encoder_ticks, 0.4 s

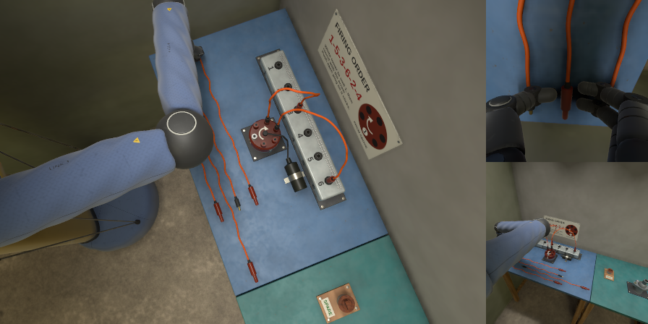R joints 78 7 -106 82 -66 -9 -10, 737 150 4, 1 9 -100, -99 11 0, 32, tips 0 -28 158, 15 26 159, -15 27 160. Torso joints 902. Base. Camera 651 -466 1121, 9 15 -98, 88 -48 0
2939,2129,844,2976,1297,1951,1938,32,0,-28,158,15,26,159,-15,27,160,902,0,0,2048

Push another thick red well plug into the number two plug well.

2938,2128,844,2973,1298,1954,1935,24,0,-24,159,15,23,160,-15,23,161,901,0,0,2048
